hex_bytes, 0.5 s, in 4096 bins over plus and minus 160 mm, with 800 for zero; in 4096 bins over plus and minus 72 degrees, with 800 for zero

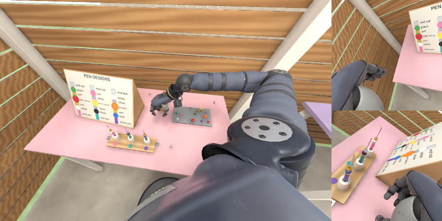R -34 471 343, -3 99 -10, -99 -1 14, 19, tips 15 23 124, 16 70 125, 6 43 73, -10 40 65, -21 39 59. L -514 182 53, 0 100 0, 56 0 -83, 96, tips 15 12 123, 21 -106 124, 4 -106 125, -13 -107 122, -28 -104 102. Base. Head -34 52. Camera 624, 0 79 62, 100 0 0

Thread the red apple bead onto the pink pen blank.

57A2F6A0A7B6849A15CA88017FA7FA7F57FB7F8800800800800800800800800800800800800800800800000800800800800800800800800800800800800800800800800800800800800
